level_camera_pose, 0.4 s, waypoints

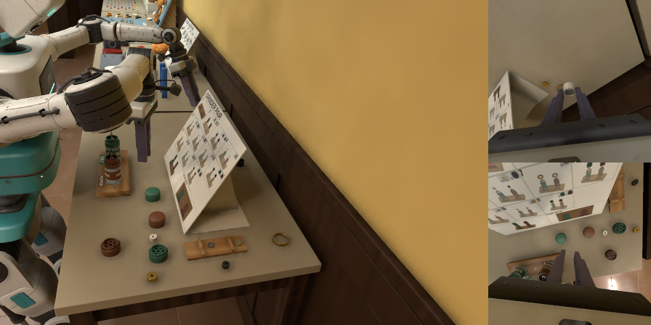R -220 516 859, 0 100 0, -5 0 -100, 22. L -133 541 1346, 40 91 -12, 31 -1 95, 30. Base. Camera 693, 6 51 86, 99 -11 0
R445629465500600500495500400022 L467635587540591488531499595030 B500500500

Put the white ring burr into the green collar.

L446625588534591478554500584025
